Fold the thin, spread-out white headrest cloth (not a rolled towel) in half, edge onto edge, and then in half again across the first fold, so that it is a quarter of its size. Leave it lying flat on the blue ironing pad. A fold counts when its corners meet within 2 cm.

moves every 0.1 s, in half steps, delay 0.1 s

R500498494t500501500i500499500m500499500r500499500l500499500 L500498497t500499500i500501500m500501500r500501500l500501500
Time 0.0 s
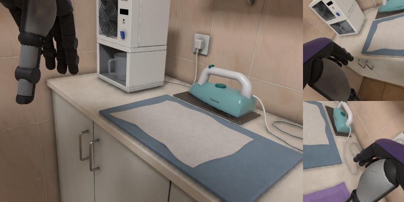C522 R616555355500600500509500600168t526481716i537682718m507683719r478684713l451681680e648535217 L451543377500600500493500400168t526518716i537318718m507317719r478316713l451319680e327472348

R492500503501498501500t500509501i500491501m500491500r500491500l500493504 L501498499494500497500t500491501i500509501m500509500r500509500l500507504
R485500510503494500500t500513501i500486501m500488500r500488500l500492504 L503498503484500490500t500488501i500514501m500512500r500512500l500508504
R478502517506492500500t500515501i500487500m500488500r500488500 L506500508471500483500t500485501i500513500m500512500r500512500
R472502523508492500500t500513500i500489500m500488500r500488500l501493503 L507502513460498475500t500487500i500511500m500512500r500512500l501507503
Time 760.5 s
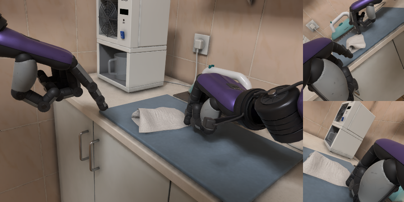C522 R537586426473580553487442581000t537577640i532575714m511576630r483570616l461568605e631486279 L447577399515599503417515445032t537423640i541305713m510424630r482430615l461432604e330431326

Ri501495498 Li501491496
Li501492496
Li500496497
Li500496497
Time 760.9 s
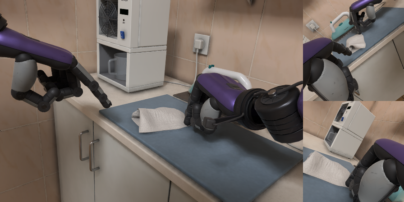C522 R537586426473580553487442581000t537577640i532572713m511576630r483570616l461568605e631486279 L447577399515599503417515445037t537423640i543294708m510424630r482430615l461432604e330431326

Li500493496
Li501491495
Ri500497499 Li501492495
Li501494496
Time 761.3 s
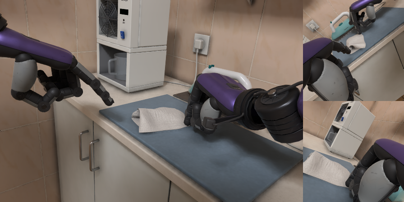C522 R537586426473580553487442581000t537577640i532572713m511576630r483570616l461568605e631486279 L447577399515599503417515445041t537423640i543286703m510424630r482430615l461432604e330431326

Li500494496
Ri500498499 Li500494495
Li500495496
Ri500499499 Li501494495
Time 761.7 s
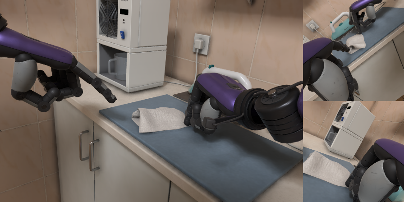C522 R537585426473580553487442581000t537577640i532572713m511576630r483570616l461568605e631486279 L447577399515599503417515445045t537423640i544278697m510424630r482430615l461432604e330431326

R500496497 Li501492494
R500488497i499500500 Li501492494
R501482499 Li501493494
R510474501497498500500i499505502 Li501495495
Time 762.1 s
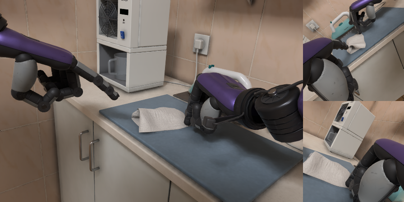C522 R537585426473580553487442581000t537577640i532572713m511576630r483570616l461568605e631486278 L447577399515599503417515445050t537423640i545269690m510424630r482430615l461432604e330431326

R521474504494498497500i498509504 Li501495495
R530480507491498497500i498510504 Li501494494
R531486508491498497500 Li500493493
R527492507491500497500 Li500493493
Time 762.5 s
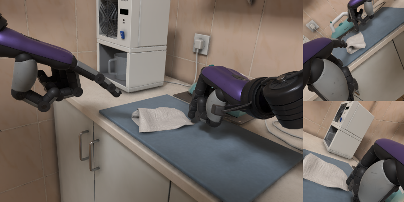C522 R540581427473583550485446583000t537577640i530582717m511576630r483570616l461568605e631481276 L447577399515599503417515445054t537423640i546262683m510424630r482430615l461432604e330431326

R518496504494500497500 Li500493493
R507496498 Li501494493
Li501495494
hold
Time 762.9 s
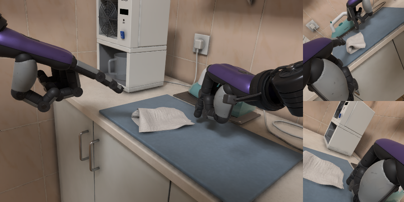C522 R545580428473585545483450585000t537577640i531581717m511576630r483570616l461568605e631477276 L447577399515599503417515445058t537423640i546252674m510424630r482430615l461432604e330431326

Li500498498
R497496497
R486492489500502500500 L503504497500498500500
R469486478 L503512497
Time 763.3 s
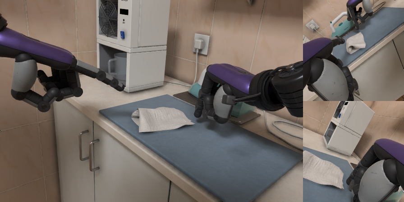C522 R544580428474585546484449585000t537577640i531581717m511576630r483570616l461568605e630477276 L447577399515599503417515445060t537423640i547249669m510424630r482430615l461432604e330431326

R451484470 L504520496501496501500
R443488467500502497500 L504520496503496500500
R439492466 L506520494503496500500
R437496464e461476546 L504520496504496501500
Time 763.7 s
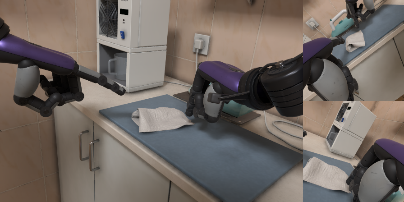C522 R536578423474585547486449585000t537577640i531581717m511576630r483570616l461568605e628472277 L449580399515599504419514443060t537423640i547249669m510424630r482430615l461432604e331433328

R436498466 L507518496504496501500
R436498468 L507518496504496501500
R434500470 L507518498503496503500
R433502471501498501500 L507520496503496503500
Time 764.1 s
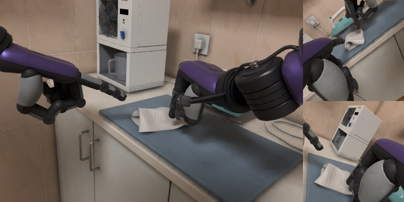C522 R522577416475585547486449585000t537577640i531581717m511576630r483570616l461568605e622467283 L450585399513599507421515441060t537423640i547249669m510424630r482430615l461432604e333436330

R433508477507498501500e470524557 L510522496501496501500e519534527
R437516481510498504500e471540561 L510524496501496501500e516540529
R446524490510500504500e474548558 L508530500501496501500e512548534
R460528495507500504500 L508536500e503560540
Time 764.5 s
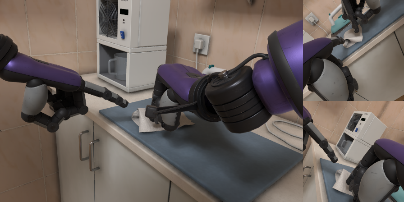C522 R508579411475582551486445582000t537577640i531581717m511576630r483570616l461568605e617468291 L451590399511599508422514439060t537423640i547249669m510424630r482430615l461432604e336439332

R477526498503498503500 L510536501e498564540
R490518502 L509526503e495558534
R499510499 L503512500e496542524
L500500497501500499500e502526516
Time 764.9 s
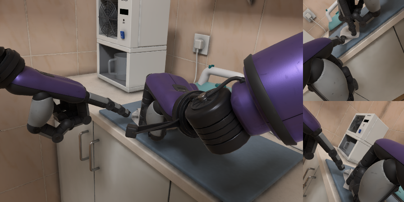C522 R502584411474580554487442581000t537577640i531581717m511576630r483570616l461568605e614475298 L453598400510599508423513438060t537423640i547249669m510424630r482430615l461432604e335447338

R500496497 Le507520513
hold
L500500497
hold
